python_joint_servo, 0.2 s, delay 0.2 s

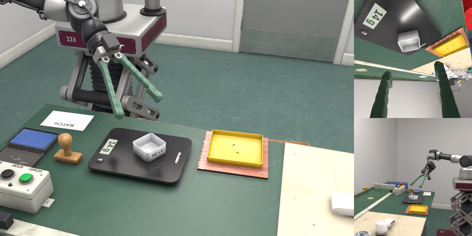R joints 33 80 75 132 -145 40 71, 493 310 139, 41 67 -62, -85 52 -1, 95. Torso joints 183. Camera 1175 599 588, -80 -23 -55, -28 96 0
arm.servo_j([0.580, 1.389, 1.307, 2.303, -2.526, 0.697, 1.231])
arm.gripper.move(0.095)
torso.move(0.183)

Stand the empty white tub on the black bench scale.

arm.servo_j([0.583, 1.383, 1.312, 2.308, -2.520, 0.694, 1.231])
